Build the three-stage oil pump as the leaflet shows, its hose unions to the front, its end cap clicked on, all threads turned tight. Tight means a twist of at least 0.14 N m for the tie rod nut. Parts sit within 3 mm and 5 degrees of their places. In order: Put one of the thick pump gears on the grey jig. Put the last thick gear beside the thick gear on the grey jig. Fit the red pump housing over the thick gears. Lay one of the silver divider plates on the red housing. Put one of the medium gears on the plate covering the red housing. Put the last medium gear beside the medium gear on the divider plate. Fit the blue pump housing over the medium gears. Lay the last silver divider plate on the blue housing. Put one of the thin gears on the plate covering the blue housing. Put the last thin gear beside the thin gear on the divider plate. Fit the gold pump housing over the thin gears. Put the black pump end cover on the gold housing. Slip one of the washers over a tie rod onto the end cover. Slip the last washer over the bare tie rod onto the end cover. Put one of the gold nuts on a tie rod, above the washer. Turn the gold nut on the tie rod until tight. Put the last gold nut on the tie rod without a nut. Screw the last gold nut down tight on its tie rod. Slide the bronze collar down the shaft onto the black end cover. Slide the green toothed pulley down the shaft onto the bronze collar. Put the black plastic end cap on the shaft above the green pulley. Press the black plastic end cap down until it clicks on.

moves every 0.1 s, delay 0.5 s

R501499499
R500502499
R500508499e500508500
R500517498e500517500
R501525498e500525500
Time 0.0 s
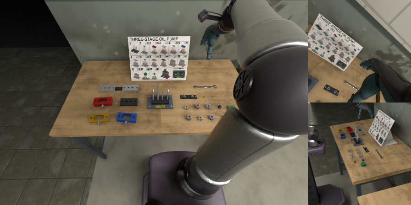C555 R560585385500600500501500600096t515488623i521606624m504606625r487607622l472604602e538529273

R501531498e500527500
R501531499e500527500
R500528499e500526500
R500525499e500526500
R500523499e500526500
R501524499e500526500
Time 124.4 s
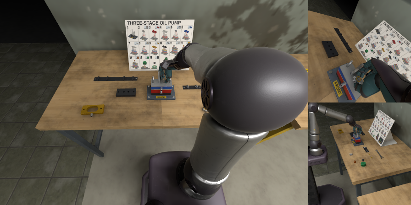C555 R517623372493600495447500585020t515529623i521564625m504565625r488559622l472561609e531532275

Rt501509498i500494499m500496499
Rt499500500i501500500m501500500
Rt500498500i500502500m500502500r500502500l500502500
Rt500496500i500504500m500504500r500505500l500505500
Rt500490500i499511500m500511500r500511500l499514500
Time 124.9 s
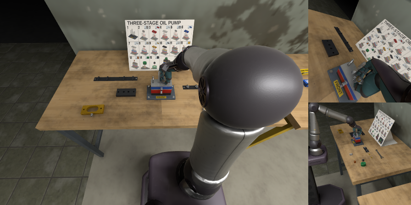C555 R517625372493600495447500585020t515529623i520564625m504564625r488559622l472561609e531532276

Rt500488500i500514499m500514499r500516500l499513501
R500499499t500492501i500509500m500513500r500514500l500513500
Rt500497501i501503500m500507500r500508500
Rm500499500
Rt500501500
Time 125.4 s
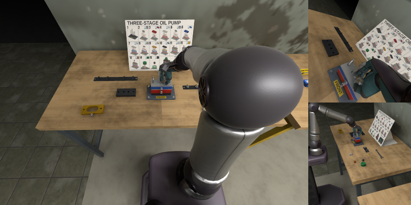C555 R517625372493600495447500585030t515524624i520569626m504569625r488564622l472566609e531532276

Rm500497500l500501500
hold
R501492499
R501480499m500499500
R506466497
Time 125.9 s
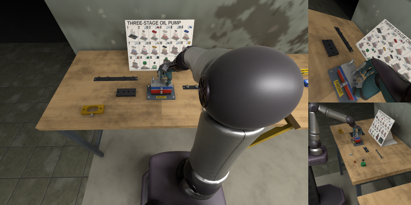C555 R517625372493600495447500585047t515516625i521578625m504579625r488578622l472579609e531532276

R514458492
R528463485
R542478477
R553494473500501500500
R556505471
R556512471500501500500
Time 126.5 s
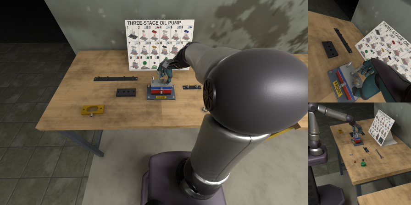C555 R518618372493600495447500585046t515516624i521578625m504577625r488578622l472580609e534531271

R555517471
R554520471
R554522471500501500500
R553522472
R553523472
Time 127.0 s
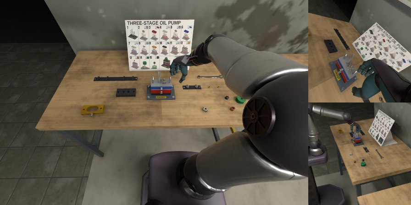C555 R537611362493600496447500585046t515516624i521578625m504577625r488578622l472580609e542530261

R551526474
R547532476e487505550
R535534482
R520529489
R508519496
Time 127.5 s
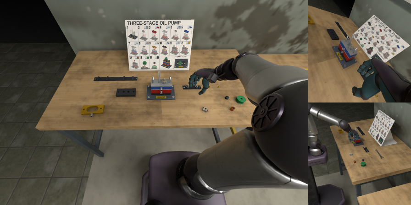C555 R560620350492600496449499586046t515516624i521578625m504577625r488578622l472580609e541530263

R502509498
hold
R500501499500501500500
hold
hold
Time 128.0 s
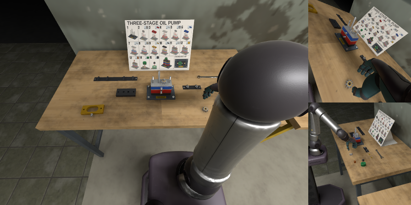C555 R575633342492600496449499586046t515516624i521578625m504577625r488578622l472580609e538533281

hold
hold
R498506498500499500500
R496514498
R495525497
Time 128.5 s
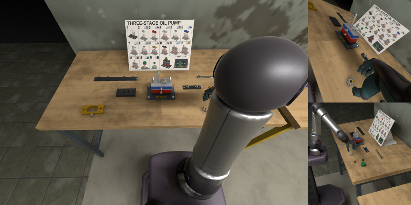C555 R575635342492600496449500586046t515516624i521578625m504577625r488578622l472580609e538533282

R496530498
R498528498
R500520499
R500511499
hold
hold
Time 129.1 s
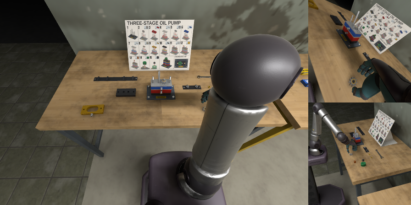C555 R574642341492600496449500586046t515516624i521578625m504577625r488578622l472580609e538534287

hold
hold
Rt500512500i500488500m500489500r500488500l500488500
hold
Rt500512500i500487500m500488500r500487500l500489500
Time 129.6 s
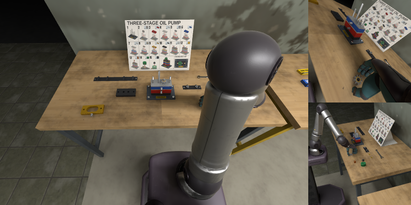C555 R574647341492600496449500586046t515516624i521578625m504577625r488578622l472580609e538536292

Rt500502499i500498499m499500500r500495500l500495500
Rt501508497i500495498m500499499r500496500l500496500
Rt502517494i499492497m500497498
Rt502520494i499489497m501495498
Rt502517495
Rm500494498l500499500
Rt501516495i500488497
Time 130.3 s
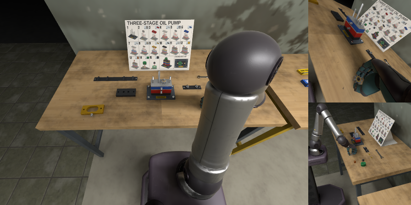C555 R574647341492600496449500586024t515527624i521566625m504567625r488563622l472566609e538536292

hold
hold
hold
R500494499t502513496i499491497
R500487499t501510498i499492498m500496499
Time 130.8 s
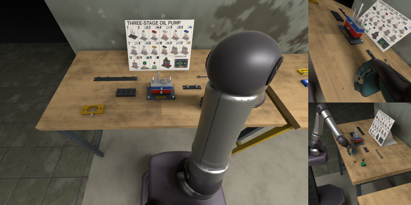C555 R574647341492600496449500586021t515531623i521566625m504567625r488562622l472564609e538536292

R500475499e495492477
R497466501
R487456505t501511497
R476450511
R464450516500499500500t502514496m501496499
